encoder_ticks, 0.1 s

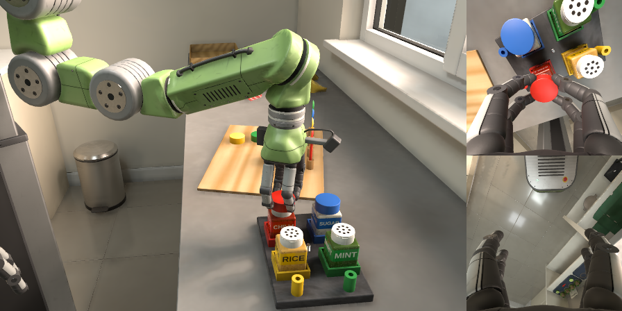R joints -23 -43 96 65 73 -163 6, 383 -68 137, 0 0 -100, 0 100 0, 126, tips 18 -74 147, 18 74 147, -18 74 147, -18 -74 147. L joints 32 -10 83 36 54 -141 141, 456 435 109, 0 0 -100, 48 -88 0, 22, tips 20 18 146, 18 -20 146, -18 -22 146, -18 20 146. Torso joints 737. Base. Camera 869 -15 508, -69 56 -46, 64 77 -2
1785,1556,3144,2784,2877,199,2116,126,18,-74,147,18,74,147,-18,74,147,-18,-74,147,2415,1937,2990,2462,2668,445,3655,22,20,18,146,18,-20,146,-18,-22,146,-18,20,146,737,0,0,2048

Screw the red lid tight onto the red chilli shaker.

1784,1558,3144,2782,2876,199,2116,126,18,-74,147,18,74,147,-18,74,147,-18,-74,147,2415,1939,2979,2466,2660,456,3647,7,18,4,140,20,3,137,-16,3,136,-16,-6,135,737,0,0,2048
